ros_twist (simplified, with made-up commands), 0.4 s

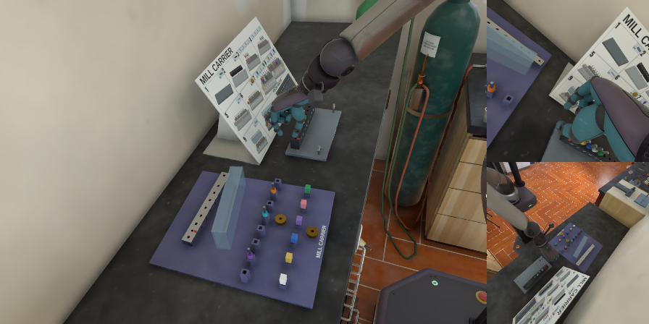R 583 -57 123, 1 1 -100, 100 7 1, 12, tips 15 28 124, 16 67 126, 6 43 74, -10 40 66, -22 39 59. Base. Camera 339 593 673, 38 -63 -68, -90 -41 -13

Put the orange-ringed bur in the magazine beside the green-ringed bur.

twist: {linear: {x: -0.009, y: 0.220, z: -0.033}, angular: {x: -0.01, y: 0.02, z: 0.04}}
gripper: {position: 0.012}
thumb: {thumb_x: 0.000, thumb_y: 0.000, thumb_z: 0.000}
index: {index_x: 0.000, index_y: 0.000, index_z: 0.000}
middle: {middle_x: 0.000, middle_y: 0.000, middle_z: 0.000}
ring: {ring_x: 0.000, ring_y: 0.000, ring_z: 0.000}
little: {little_x: 0.000, little_y: 0.000, little_z: 0.000}
cmd_vel: {linear: {x: 0.000, y: 0.000}, angular: {z: 0.000}}
